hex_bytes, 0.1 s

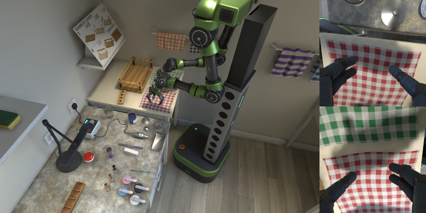R 24 1152 1314, 0 100 0, 96 0 -27, 60, tips 0 -39 146, 12 38 146, -12 38 147. L -30 1152 1129, 0 100 0, -97 0 23, 60, tips 0 39 145, 12 -38 146, -12 -38 146. Base. Camera 1219, 0 73 68, 100 0 0

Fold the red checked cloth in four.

7F47FC8608008008008568008008008008008008008008007F780A85C80080080085F800800800800800800800800800800800800
